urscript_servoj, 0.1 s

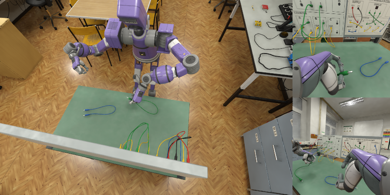R joints 15 46 52 118 105 -81 -2, 378 -345 231, 22 62 -75, 88 20 42, 9, tips 18 30 106, 18 65 108, 6 43 74, -10 40 66. L joints 127 41 -115 123 43 -46 125, 489 4 112, -3 -57 -82, -99 -11 11, 0, tips 16 -35 107, 24 -55 108, 7 -45 63, -10 -43 56. Torso joints 432. Base. Camera 941 249 1018, -47 -13 -87, -19 98 -4
servoj([0.2591, 0.7943, 0.9027, 2.0660, 1.8338, -1.4168, -0.0382]) # right
rq_move(231) # right
set_thumb([0.018, 0.030, 0.106]) # right
set_index([0.018, 0.065, 0.108]) # right
set_middle([0.006, 0.043, 0.074]) # right
set_ring([-0.010, 0.040, 0.066]) # right
servoj([2.2162, 0.7176, -2.0139, 2.1424, 0.7578, -0.7988, 2.1770]) # left
rq_move(255) # left
set_thumb([0.016, -0.035, 0.107]) # left
set_index([0.024, -0.055, 0.108]) # left
set_middle([0.007, -0.045, 0.063]) # left
set_ring([-0.010, -0.043, 0.056]) # left
set_torso([0.432])
set_base([0.000, 0.000, 0.0000])

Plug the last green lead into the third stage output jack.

servoj([0.2596, 0.7949, 0.9018, 2.0650, 1.8337, -1.4164, -0.0384]) # right
servoj([2.2147, 0.7168, -2.0140, 2.1410, 0.7565, -0.7981, 2.1769]) # left
set_thumb([0.021, -0.047, 0.100]) # left
set_index([0.021, -0.044, 0.101]) # left
set_middle([0.007, -0.044, 0.064]) # left
set_ring([-0.010, -0.042, 0.056]) # left
set_base([0.000, 0.000, -0.0005])
